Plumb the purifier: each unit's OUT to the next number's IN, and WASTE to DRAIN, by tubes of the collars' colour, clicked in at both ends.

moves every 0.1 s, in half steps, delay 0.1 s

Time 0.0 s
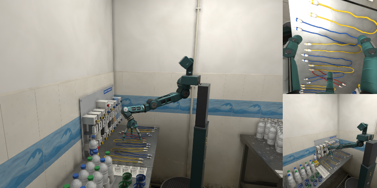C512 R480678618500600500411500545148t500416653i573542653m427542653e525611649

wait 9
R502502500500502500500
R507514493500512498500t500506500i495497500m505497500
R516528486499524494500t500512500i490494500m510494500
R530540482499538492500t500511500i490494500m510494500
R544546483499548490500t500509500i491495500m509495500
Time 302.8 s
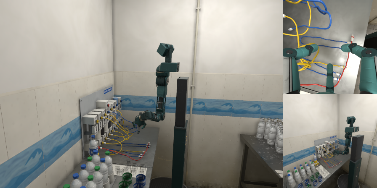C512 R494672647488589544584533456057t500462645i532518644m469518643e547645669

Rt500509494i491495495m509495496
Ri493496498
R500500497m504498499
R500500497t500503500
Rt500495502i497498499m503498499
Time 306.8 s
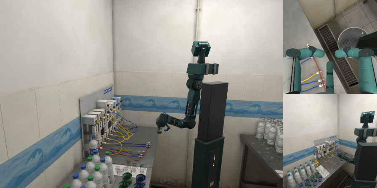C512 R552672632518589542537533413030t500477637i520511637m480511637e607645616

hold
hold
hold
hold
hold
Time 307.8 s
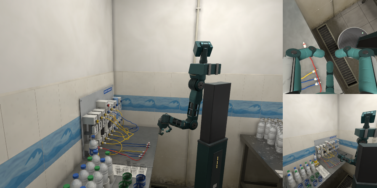C512 R553672630518589542537533413030t500477637i520511637m480511637e608645614

R462530513492528512500
R439548523488544518500
R425558530486552520500
R417562538485558524500
R417562540483560524500
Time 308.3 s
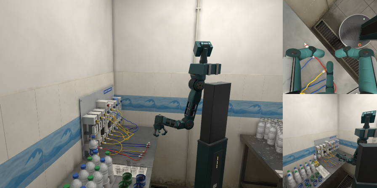C512 R540683635518595527503527404030t500477637i520511637m480511637e592642613

R425562538483560524500
R433564536483558524500
R443572533485558524500
R453578527486558522500
R470570519488548518500
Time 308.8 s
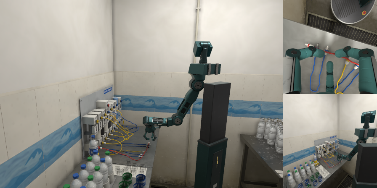C512 R522700644507600507450509414030t500477637i520511637m480511637e573634621

R482552512490534512500
R492528506494516508500
hold
hold
R502500498502500500500
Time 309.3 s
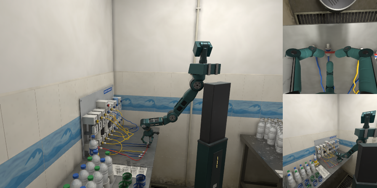C512 R518709646500600499433499426030t500477637i520511637m480511637e569632624

hold
R500500500
hold
hold
R502498502
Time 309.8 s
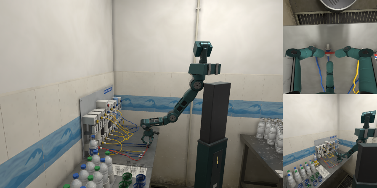C512 R518710646500600500433500426030t500477637i520511637m480511637e569632623

hold
hold
hold
R486480506498490498500
R472458515496482498500
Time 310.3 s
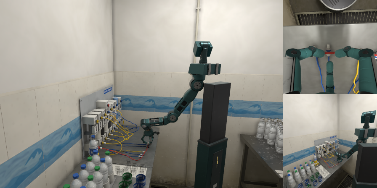C512 R518708646501600500435500424030t500477637i520511637m480511637e569632624

R465442545498484498500
R476450577498496498500
R506480600496516500500
R536516597494530500500
R543540557496530502500
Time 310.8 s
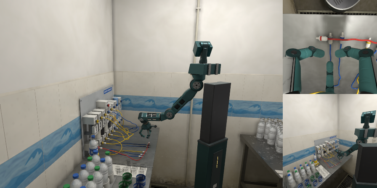C512 R516701665501600496432498427030t500477637i520511637m480511637e565627634

R528540515498524504500
R514528492
R504510494
hold
hold
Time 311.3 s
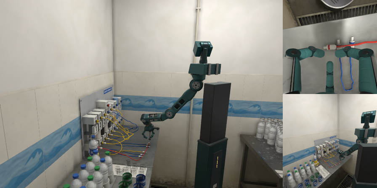C512 R520707666499600495425496434030t500477637i520511637m480511637e566628635

hold
hold
R504514498
R508528498
R510534498498498500500
